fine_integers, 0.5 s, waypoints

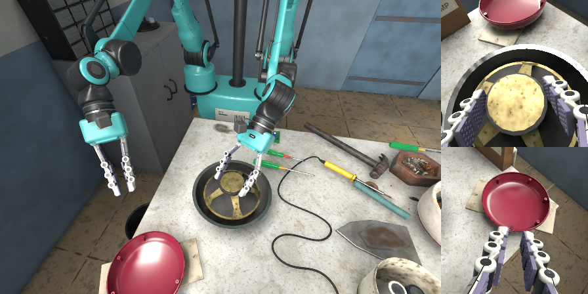R 731 -144 175, 56 37 -74, 56 -83 1, 18. L 623 93 106, 63 -34 -70, -47 -88 0, 71. Camera 943 145 579, -67 -17 -72, -22 97 -2
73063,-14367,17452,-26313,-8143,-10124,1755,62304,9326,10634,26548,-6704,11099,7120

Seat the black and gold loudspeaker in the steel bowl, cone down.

73034,-14327,17426,-26308,-8137,-10127,1754,62264,9259,7143,26563,-6741,11043,6141
